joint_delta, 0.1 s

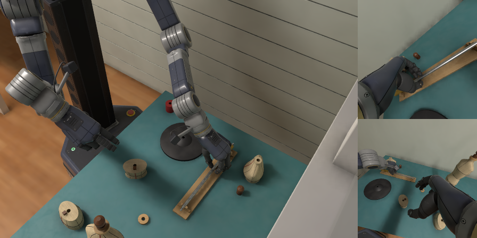R joints 27 30 -1 108 40 -108 0, 472 -241 230, -4 42 -91, 100 9 0, 70, tips 15 5 124, 23 89 126, 6 89 125, -10 40 66, -22 39 60. L joints -10 48 -38 42 -7 -57 58, 668 17 27, 8 1 -100, -98 -19 -8, 12, tips 15 -33 124, 24 -59 126, 6 -61 125, -10 -40 66, -21 -39 60. Torso joints 548. Base. Camera 1035 -482 989, -47 44 -77, 67 74 1

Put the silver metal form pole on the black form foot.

R500500500500500500500501t500500500i500500499m500500500r500500500l500500500 L500500500500500500500492t500497500i500507499m500505500r499500500l500500500 B500500500
